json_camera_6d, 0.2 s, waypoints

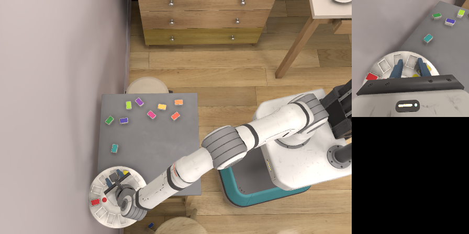R -231 224 1232, -44 -28 85, 77 -61 20, 40. Base. Camera 2072, 0 -33 -95
{"arm": {"position": [-0.231, 0.224, 1.232], "rotation": [-0.462, -0.742, -0.485, 0.768, -0.609, 0.200], "gripper": 0.040}, "base": [0.000, 0.000, 0.000]}

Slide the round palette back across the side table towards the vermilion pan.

{"arm": {"position": [-0.230, 0.223, 1.233], "rotation": [-0.462, -0.742, -0.485, 0.768, -0.609, 0.200], "gripper": 0.040}, "base": [0.000, 0.000, 0.000]}
